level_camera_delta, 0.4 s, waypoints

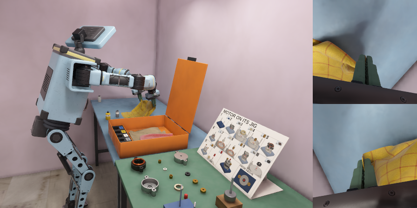R 6 523 1769, 19 96 22, -83 27 -49, 2. L -118 542 1972, 29 96 6, 80 -28 53, 3. Base. Camera 642, 1 28 96, 100 -5 0

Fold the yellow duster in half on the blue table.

R503498501500500501498 L503484503499500501502 B500500500
